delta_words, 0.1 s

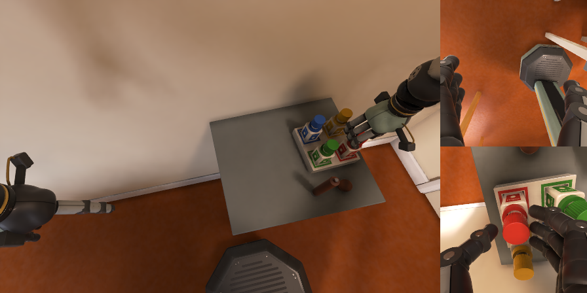R 381 563 275, -1 100 0, -99 -1 -16, 40, tips 0 -30 145, 23 27 146, 0 28 147, -23 27 146. L -333 430 45, 0 100 0, 98 0 22, 126, tips 0 76 145, 23 -74 147, 0 -74 147, -23 -74 147. Base. Camera 707, -5 91 41, 100 6 0

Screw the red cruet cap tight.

R left 1 away 1 ccw 27 close 1t500501500i500500500m500500500r500500500 L right 0 B500500500
